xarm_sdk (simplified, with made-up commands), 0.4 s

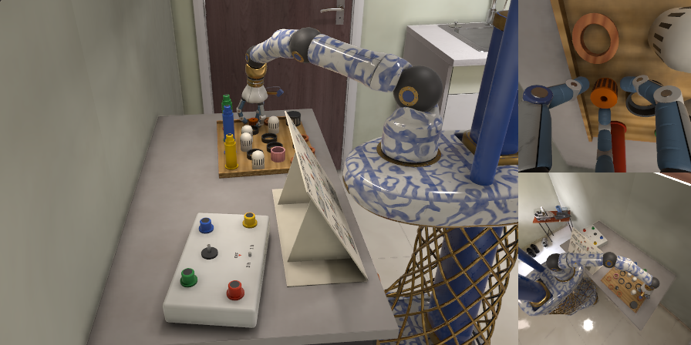R 436 -552 830, 7 -12 -99, 52 85 -7, 45, tips 0 -30 147, 26 15 147, -26 15 147. Base. Camera 494 1039 1552, -4 -86 -51, -100 6 -3
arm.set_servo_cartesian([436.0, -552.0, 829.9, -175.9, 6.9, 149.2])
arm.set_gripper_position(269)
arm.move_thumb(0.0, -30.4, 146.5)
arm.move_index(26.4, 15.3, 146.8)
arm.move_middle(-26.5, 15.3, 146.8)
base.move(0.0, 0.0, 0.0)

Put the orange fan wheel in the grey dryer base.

arm.set_gripper_position(162)
arm.move_thumb(0.0, -21.5, 146.5)
arm.move_index(17.7, 10.2, 146.8)
arm.move_middle(-17.8, 10.2, 146.8)
base.move(0.1, -0.1, 0.0)
